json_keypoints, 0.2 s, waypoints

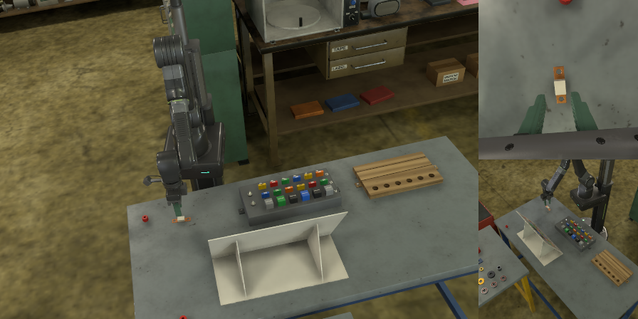R 466 -8 64, 1 -1 -100, -100 -8 -1, 34. Base. Camera 1804 365 1406, -76 -7 -64, -2 100 -9
{"arm": {"points": [465.3, -7.7, 184.2, 492.8, -6.1, 64.4, 439.2, -10.5, 64.1]}, "base": [0.0, 0.0, 0.000]}

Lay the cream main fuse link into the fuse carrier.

{"arm": {"points": [465.4, -8.4, 181.4, 492.2, -6.1, 61.4, 438.6, -10.5, 61.4]}, "base": [0.0, 0.1, 0.000]}
